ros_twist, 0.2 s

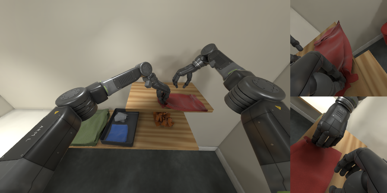R 613 -222 408, 0 5 -100, 9 99 5, 29, tips 15 25 124, 21 69 125, 4 69 125, -12 69 121, -27 72 109. L 532 -103 346, 1 -4 -100, -4 100 -4, 0, tips 14 -45 124, 21 -51 126, 5 -46 125, -13 -47 121, -27 -49 109. Base. Head 0 35. Camera 82 -1 706, 81 0 -58, 0 -100 0

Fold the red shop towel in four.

right_twist: {linear: {x: 0.000, y: 0.000, z: 0.000}, angular: {x: 0.00, y: 0.00, z: 0.00}}
right_gripper: {position: 0.029}
right_thumb: {thumb_x: 0.000, thumb_y: 0.000, thumb_z: 0.000}
right_index: {index_x: 0.000, index_y: 0.000, index_z: 0.000}
right_middle: {middle_x: 0.000, middle_y: 0.000, middle_z: 0.000}
right_ring: {ring_x: 0.000, ring_y: 0.000, ring_z: 0.000}
right_little: {little_x: 0.000, little_y: 0.000, little_z: 0.000}
left_twist: {linear: {x: 0.001, y: -0.001, z: 0.024}, angular: {x: 0.00, y: 0.00, z: 0.00}}
left_gripper: {position: 0.000}
left_thumb: {thumb_x: 0.000, thumb_y: 0.000, thumb_z: 0.000}
left_index: {index_x: 0.000, index_y: 0.000, index_z: 0.000}
left_middle: {middle_x: 0.000, middle_y: 0.000, middle_z: 0.000}
left_ring: {ring_x: 0.000, ring_y: 0.000, ring_z: 0.000}
left_little: {little_x: 0.000, little_y: 0.000, little_z: 0.000}
cmd_vel: {linear: {x: 0.000, y: 0.000}, angular: {z: 0.00}}
head: {pan: 0.00, tilt: 0.00}
